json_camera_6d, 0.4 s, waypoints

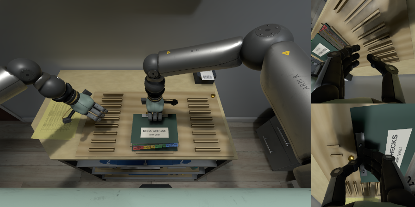R -3 55 721, 0 56 83, 0 83 -56, 1, tips 0 -10 142, 23 9 146, 0 9 145, -23 9 145. L -257 43 674, 34 42 84, -75 -42 51, 17, tips 0 18 145, 23 -16 146, 0 -16 147, -23 -16 146. Base. Head 0 55. Camera 726, 0 -57 -82
{"right": {"position": [-0.003, 0.055, 0.721], "rotation": [1.000, 0.003, -0.002, -0.003, 0.827, -0.562], "gripper": 0.001, "thumb": [0.000, -0.010, 0.142], "index": [0.023, 0.009, 0.146], "middle": [0.000, 0.009, 0.145], "ring": [-0.023, 0.009, 0.145]}, "left": {"position": [-0.257, 0.043, 0.674], "rotation": [-0.566, 0.807, -0.168, -0.750, -0.419, 0.511], "gripper": 0.017, "thumb": [0.000, 0.018, 0.145], "index": [0.023, -0.016, 0.146], "middle": [0.000, -0.016, 0.147], "ring": [-0.023, -0.016, 0.146]}, "base": [0.000, 0.000, 0.000], "head": [0.001, 0.959]}

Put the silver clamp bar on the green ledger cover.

{"right": {"position": [-0.003, 0.055, 0.721], "rotation": [1.000, 0.004, 0.001, -0.003, 0.827, -0.562], "gripper": 0.000, "thumb": [0.000, 0.012, 0.130], "index": [0.023, -0.004, 0.140], "middle": [0.000, -0.003, 0.140], "ring": [-0.023, -0.002, 0.140]}, "left": {"position": [-0.257, 0.043, 0.674], "rotation": [-0.566, 0.807, -0.169, -0.750, -0.420, 0.511], "gripper": 0.104, "thumb": [0.000, 0.068, 0.148], "index": [0.023, -0.087, 0.140], "middle": [0.000, -0.066, 0.149], "ring": [-0.023, -0.087, 0.140]}, "base": [0.000, 0.000, 0.000], "head": [0.001, 0.959]}
